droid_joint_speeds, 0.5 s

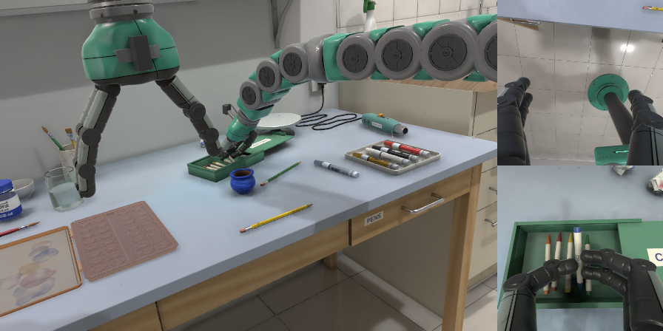R joints -7 30 1 1 1 16 88, 1026 -129 33, 62 5 -78, 10 -99 1, 2, tips 0 -11 130, 12 8 130, -12 8 131. L joints 3 8 5 21 -10 24 75, 584 299 248, 0 0 -100, -18 -98 0, 126, tips 0 75 145, 12 -74 147, -12 -74 147. Camera 205 475 384, 72 -59 -36, -66 -74 -10

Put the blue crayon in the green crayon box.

[0.00, 0.05, 0.00, -0.06, 0.01, 0.04, 0.00, 1.00, 0.000, -0.005, 0.003, 0.000, 0.002, 0.002, 0.000, 0.006, 0.003, 0.00, 0.00, 0.00, 0.00, 0.00, 0.00, 0.00, 0.00, 0.000, 0.000, 0.000, 0.000, 0.000, 0.000, 0.000, 0.000, 0.000]
